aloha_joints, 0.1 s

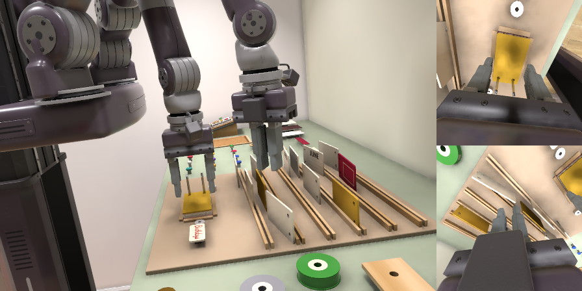R joints 16 29 20 113 0 18 111, 389 -284 118, 1 0 -100, -80 60 -1, 14. L joints -62 61 -8 106 2 21 149, 254 -180 55, -1 0 -100, -100 2 1, 57. Torso joints 748. Base. Camera 275 -832 292, 5 97 -23, 99 -9 -12
[-1.083, 1.056, -0.142, 1.857, 0.030, 0.372, 2.602, 0.61, 0.278, 0.507, 0.345, 1.964, 0.006, 0.317, 1.932, 0.15, 0.748, 0.000, 0.000, 0.000]

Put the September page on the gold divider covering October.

[-1.060, 0.949, -0.148, 1.926, 0.068, 0.407, 2.527, 0.75, 0.275, 0.507, 0.345, 1.965, 0.005, 0.316, 1.936, 0.15, 0.748, 0.000, 0.000, 0.000]
